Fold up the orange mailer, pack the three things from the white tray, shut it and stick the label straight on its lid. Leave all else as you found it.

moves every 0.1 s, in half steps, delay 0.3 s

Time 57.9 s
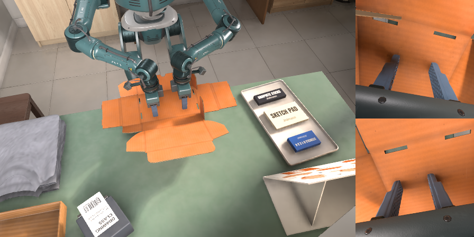C551 R464713437502600501483499598049e395647471 L495715444500600500517500401050e544667500

R420448542507500468500
R406480547508500463500
R398502550509500459500
R394512552509500459500
R398516550508498460500
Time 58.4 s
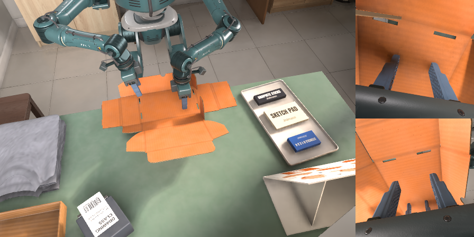C551 R450693446522597503483501599050e371643477 L495715444500600500517500401050e544667500

R436532541508498470500e426506587
R479552527506500482500
R520568513503500492500
R535572507
R529548502
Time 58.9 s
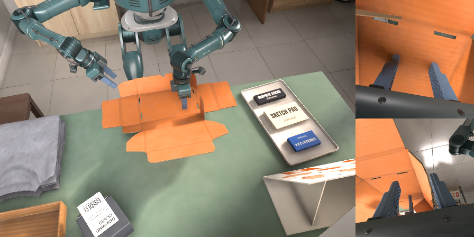C551 R426696460555583509483501599050e339649504 L495715444500600500517500401050e544667500

R511520499
hold
hold
hold
hold
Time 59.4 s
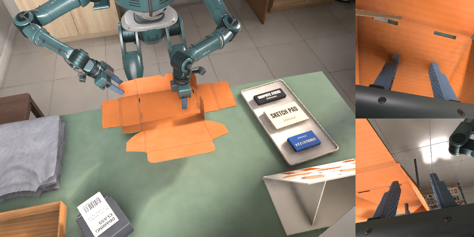C551 R432708462557582509483500599050e342652502 L495715444500600500517500401050e544667500

R502504494
R502506491
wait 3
R508500463500500503500
R515496431500500507500
R526490419499500514500
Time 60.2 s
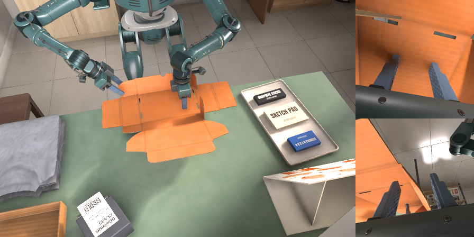C551 R432708462557582509483500599050e342653501 L495715444500600500517500401050e544667500

R535488428498500519500
R551488446496500525500e573482435
R564490463494502531500e579472437
R571492484492502537500
R572502502493500542500
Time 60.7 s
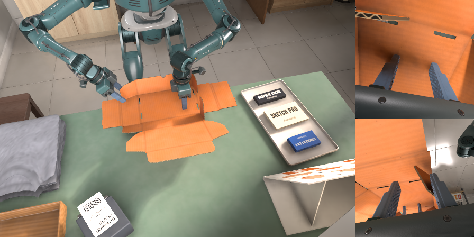C551 R437705446547588509483500599050e356652487 L495715444500600500517500401050e544667500

R568512520492500547500
R558520532492502547500
R541526542494502534500
R527528544497500518500
R511520529
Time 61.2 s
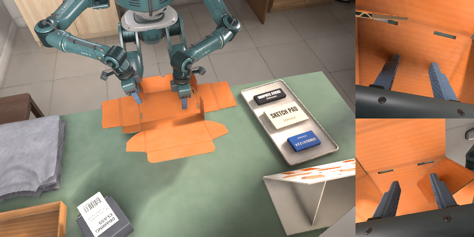C551 R454705446512599502483500599050e381645473 L495715444500600500517500401050e544667500

R505510509502500501500
hold
hold
R500504497
hold
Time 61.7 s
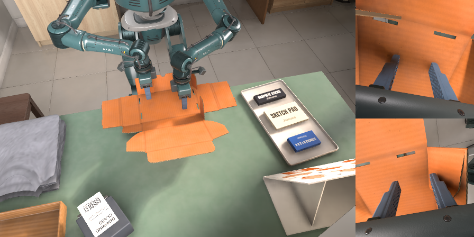C551 R459709454500600500483500599050e387646472 L495715444500600500517500401050e544667500

hold
hold
hold
R500506497
hold
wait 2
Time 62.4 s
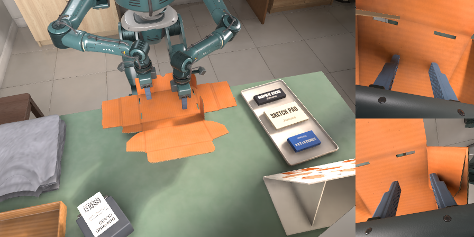C551 R459709454500600500483500599050e387646472 L495715444500600500517500401050e544667500

R488490470501500496500
R473478446502500491500e474484505
R452476441505500481500
R441484452506500472530
R426494458505500464500
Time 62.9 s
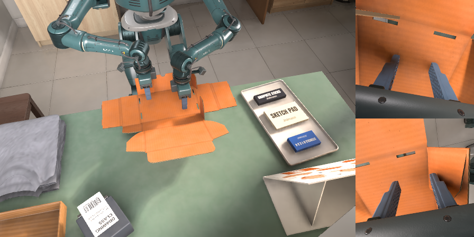C551 R457707451502600500483501599050e384644473 L495715444500600500517500401050e544667500

R422502463508500460500
R420514459509500459500
R424524452507500458500
R430528446508500460500
R441526439507500465500
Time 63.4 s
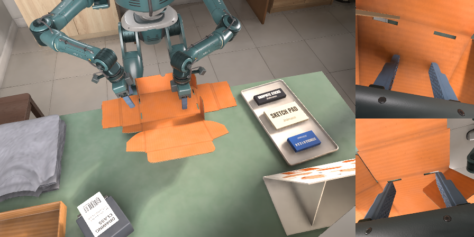C551 R442704441527596504483500599072e365648480 L495715444500600500517500401050e544667500

R470522424504498478500e529518485
R500520412
R518514408
R519514416
R533514440
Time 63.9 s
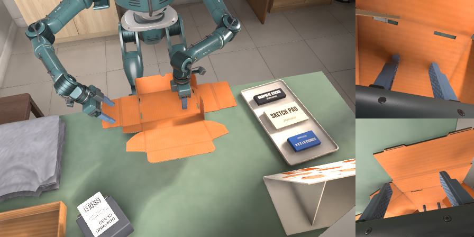C551 R426709426556582510484500599080e359656486 L495715444500600500517500401050e544667500

R570514478
R580512508
R549506522
R511498521e467494510
R498490519e464488510
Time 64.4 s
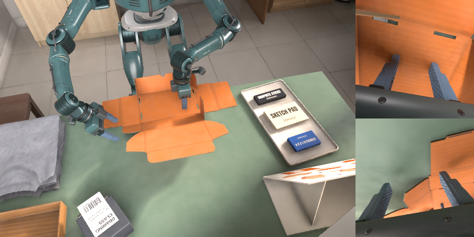C551 R437712410557582510483500598080e382658475 L495715444500600500517500401050e544667500

R498484519
R499482522
R497484520502500501486
R498486516
R503490515499500512474
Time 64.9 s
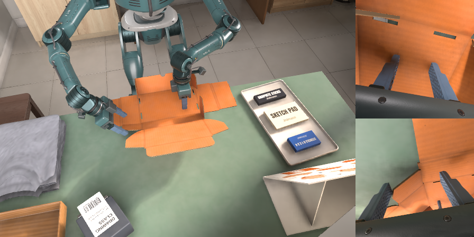C551 R440709416557582509483501599080e376656477 L495715444500600500517500401050e544667500

R510490523496500535500
R523490533493498552500
R539486535493498555500
R552490530492500550500e566452473
R564504522494500544500e586460473
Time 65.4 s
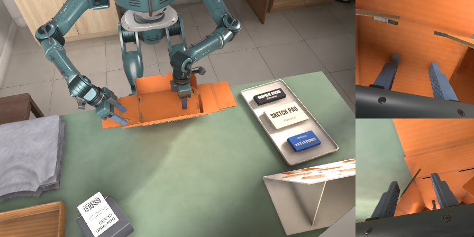C551 R440705421547588507484500599050e371652478 L495715444500600500517500401050e544667500

R567522514496500535500e597482476
R570528504498500526500
R562534497498500516500
R550546491
R531542489
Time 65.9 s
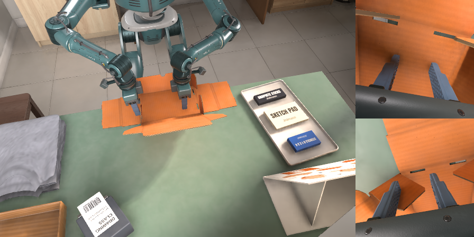C551 R453703429507600501484500599050e388642471 L495715444500600500517500401050e544667500

R516526492
hold
hold
hold
hold
